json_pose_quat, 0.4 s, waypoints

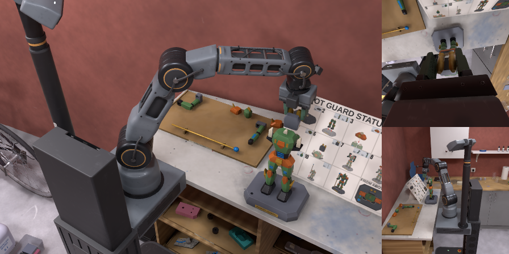R 371 -400 341, 17 0 -98, 1 -100 1, 41. Base. Camera -615 -714 1121, 62 45 -64, 56 -83 -4
{"arm": {"position": [0.371, -0.400, 0.341], "rotation": [0.002, 0.996, 0.005, 0.087], "gripper": 0.041}, "base": [0.000, 0.000, 0.000]}

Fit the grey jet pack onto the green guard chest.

{"arm": {"position": [0.370, -0.401, 0.339], "rotation": [0.003, 0.996, 0.000, 0.087], "gripper": 0.030}}
